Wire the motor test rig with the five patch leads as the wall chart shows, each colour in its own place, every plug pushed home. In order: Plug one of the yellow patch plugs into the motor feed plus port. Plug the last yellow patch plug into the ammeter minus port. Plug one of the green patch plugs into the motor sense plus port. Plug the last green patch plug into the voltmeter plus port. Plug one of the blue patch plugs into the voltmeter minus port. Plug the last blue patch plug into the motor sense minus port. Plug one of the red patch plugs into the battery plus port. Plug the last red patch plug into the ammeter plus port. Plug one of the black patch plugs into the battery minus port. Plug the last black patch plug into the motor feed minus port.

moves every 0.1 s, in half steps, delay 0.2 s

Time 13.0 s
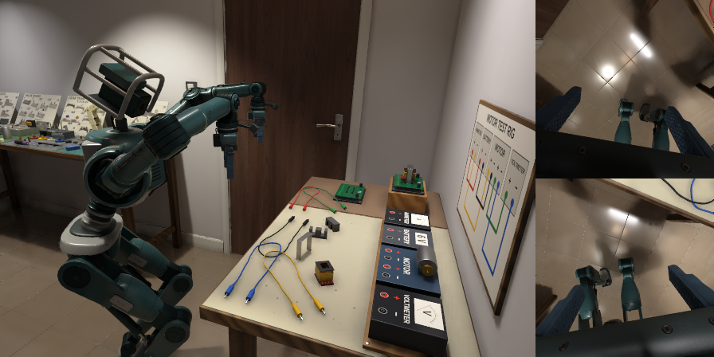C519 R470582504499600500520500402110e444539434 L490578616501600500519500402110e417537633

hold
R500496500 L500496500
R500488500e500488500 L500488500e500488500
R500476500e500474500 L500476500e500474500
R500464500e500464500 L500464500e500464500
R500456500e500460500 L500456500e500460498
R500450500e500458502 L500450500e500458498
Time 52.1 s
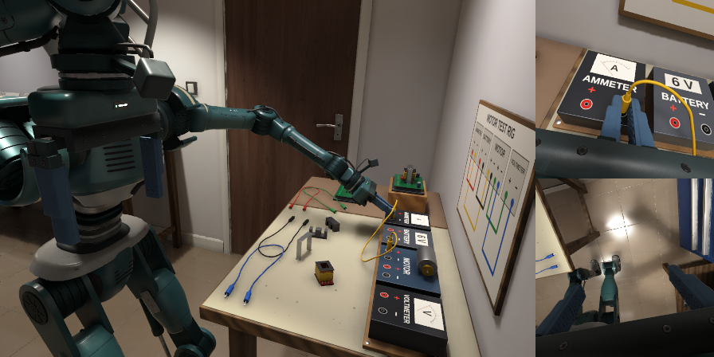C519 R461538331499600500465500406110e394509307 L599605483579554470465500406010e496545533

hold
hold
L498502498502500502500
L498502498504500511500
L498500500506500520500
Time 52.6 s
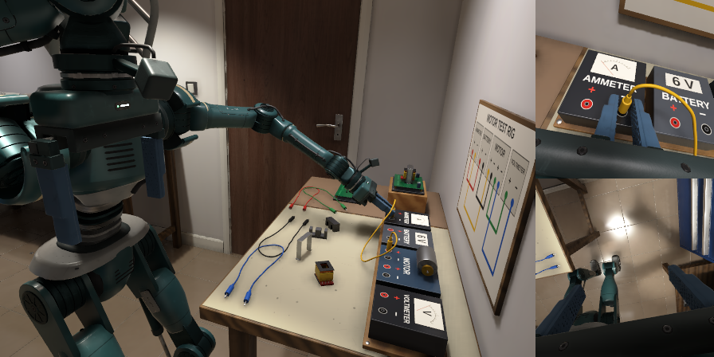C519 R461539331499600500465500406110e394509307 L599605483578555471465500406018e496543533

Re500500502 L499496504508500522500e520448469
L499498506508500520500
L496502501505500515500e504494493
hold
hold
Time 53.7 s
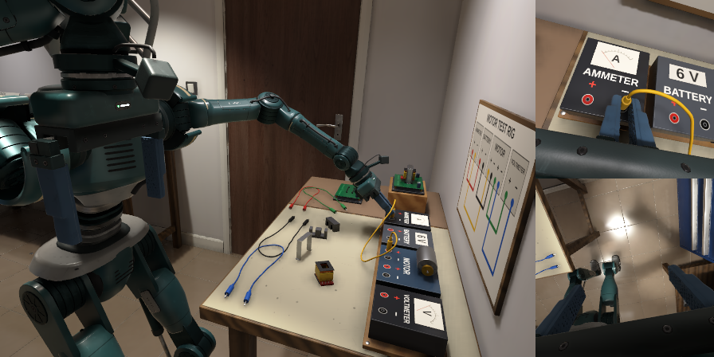C519 R461539331499600500465500406110e394509308 L598605483567570475464500407011e501534527

hold
L500506500
L500514500
L502520500e502518500
L502526500e500522498
L502528500e503518494
hold
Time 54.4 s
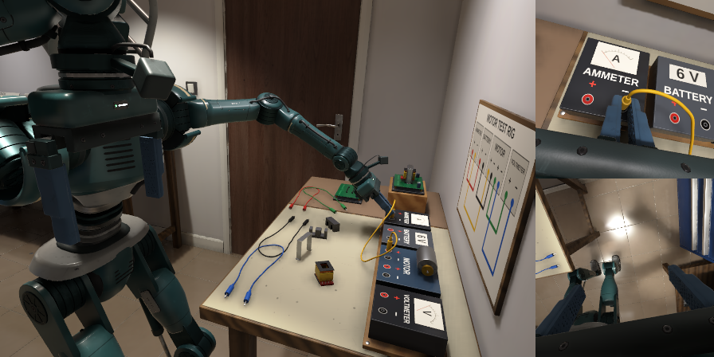C519 R461539331499600500465500406110e394509308 L598606483567569474465500406010e501535527

L500512500
L500506502
L500504500
hold
hold
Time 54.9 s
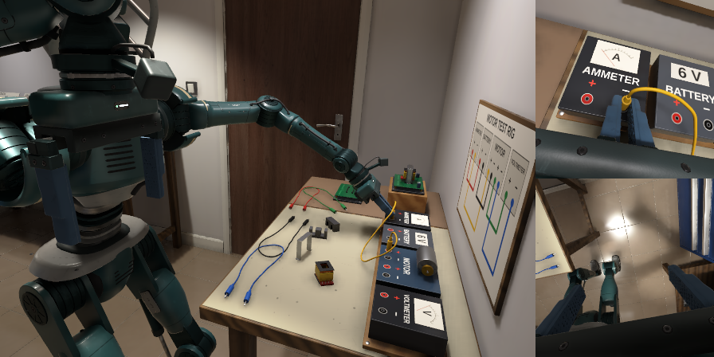C519 R461539331499600500465500406110e394509308 L598607483567569474464500407010e500536527

L500500500
L502496500
L502494500
L502494500500500500512
hold
hold
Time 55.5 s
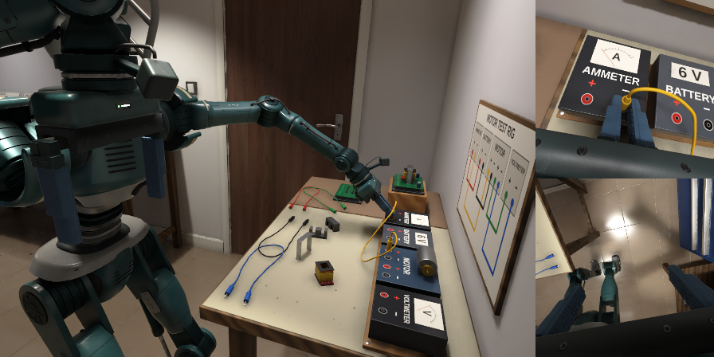C519 R461539331499600500465500406110e394509308 L598607483566570475464500407010e500536527

hold
hold
hold
L478476508
L453450519498496502508
L436438534487482514500
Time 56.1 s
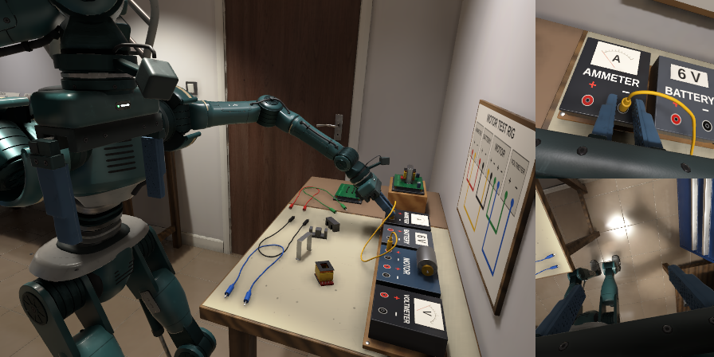C519 R461538331499600500465500406110e394509308 L598606483567570475464500407022e500536527

L430440545475468526500
L435454548467456534500
L443470550462450539500
L452484548459448541500e465498532
L456492546459448541500e471498525
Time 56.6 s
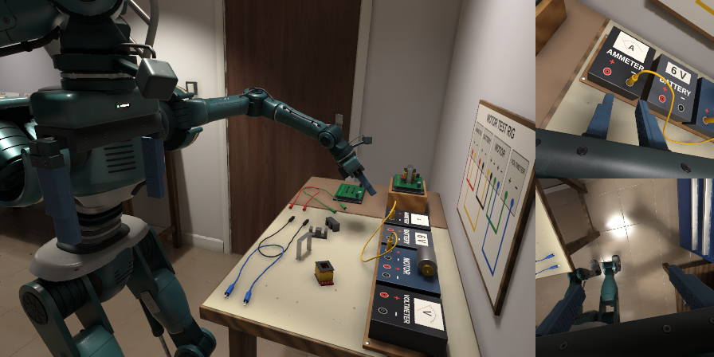C519 R461539331499600500465500406110e394509308 L583592493560576476487480403030e487531543

L462496546459448541500
L465502544459448541500
L469504543459448541500
L471506543459448541500
L473508546459448541500
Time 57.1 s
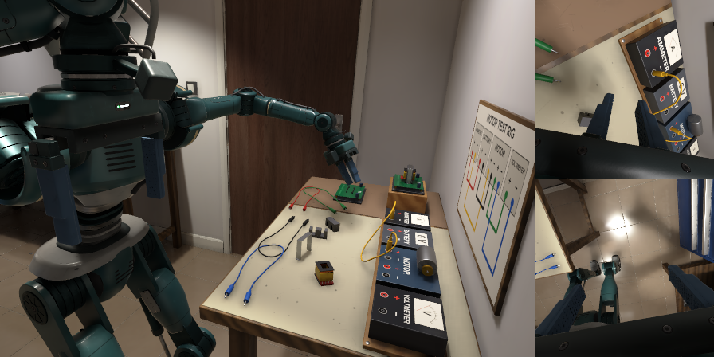C519 R461539331499600500465500406110e394509307 L571589505542585470545451426030e479531550

L475512546459448541500
L475518546460448539500
L474522550460448539500
L473526554460448539500
L475532554462450539500
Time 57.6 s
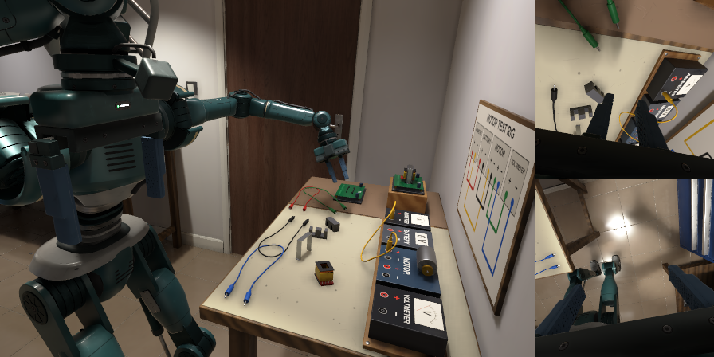C519 R461539331499600500465500406110e394509308 L564593518529583453588458480030e474534554

L475542552464454536500
L476548548470462529500
L483550535480472520500
L492544521489484512500
L496528507495494505500
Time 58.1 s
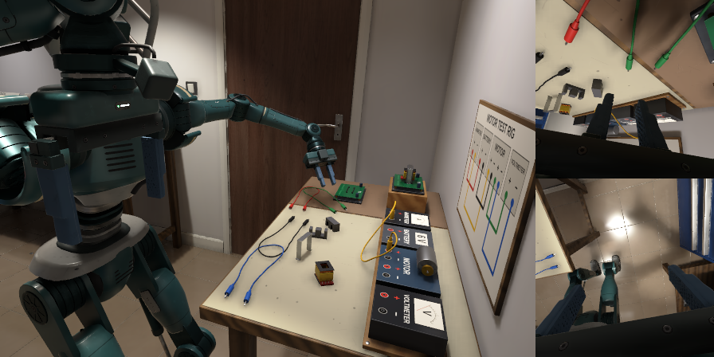C519 R461539331499600500465500406110e394509308 L556603532527573437595492531030e472537555

hold
L500500500500500500500
hold
L502502498
L508508489
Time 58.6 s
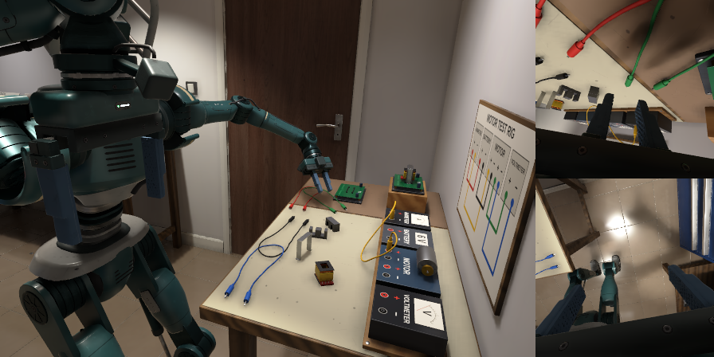C519 R461539331499600500465500406110e394509308 L555609535527571435592500538030e474539554

L514516478e510512490
L518524469e513520488
L519532467502498500500
L518536471
L513536476
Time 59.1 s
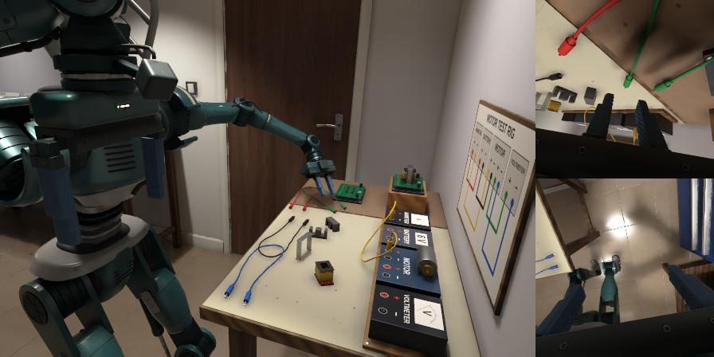C519 R461539331499600500465500406110e394509308 L558612530527571435592500538030e476541552

L507532483e514524489
L504528491e508522491
L501522496e503520494
L502514498
hold
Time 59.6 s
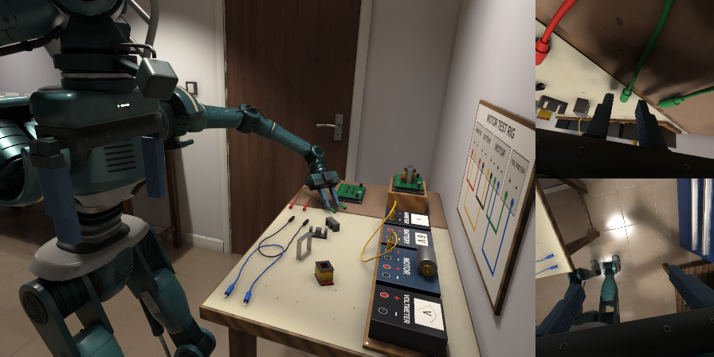C519 R461538331499600500465500406110e394509308 L561621525527571435592500539030e481546548

L500502500
hold
hold
L500502500500500500470
hold
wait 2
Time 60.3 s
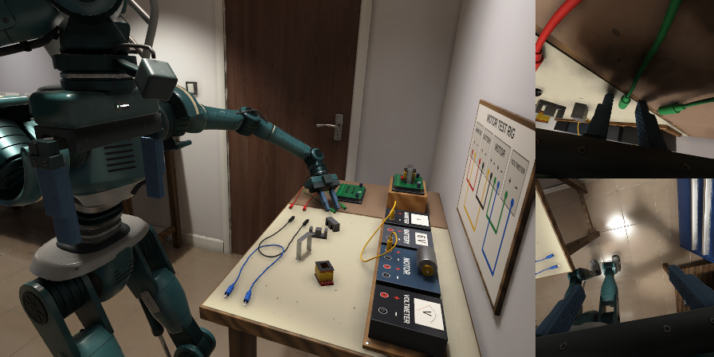C519 R461539331499600500465500406110e394509308 L561623525528571435592499539028e481548548

hold
hold
L501488494
L499464484
L497440463503504496500
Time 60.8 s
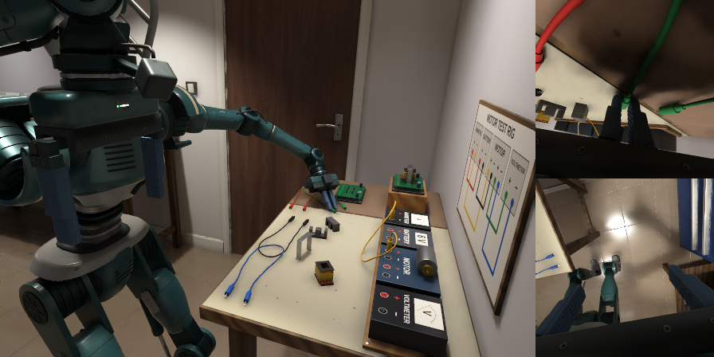C519 R461539331499600500465500406110e394509308 L561623525528571435592500539010e481548548

L494432438508512491500
L492434417515522485500
L488436404520528480500
L488438398525534474500
L485438399530540471500
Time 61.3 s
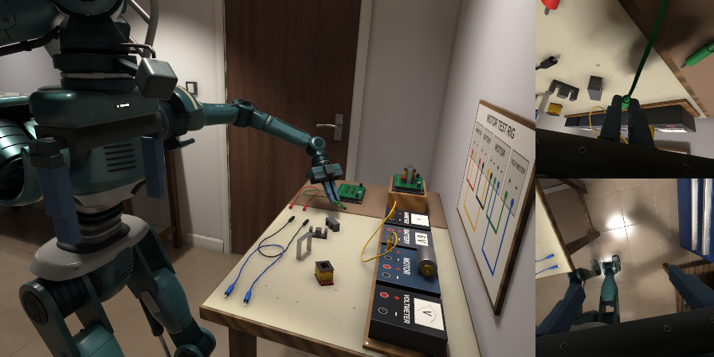C519 R461539331499600500465500406110e394509308 L560609512527573438595491530010e475541553

L485438401533546468500
L482434403538550465500
L481432409540550461500
L482428417540552461500
L481428421540554461500
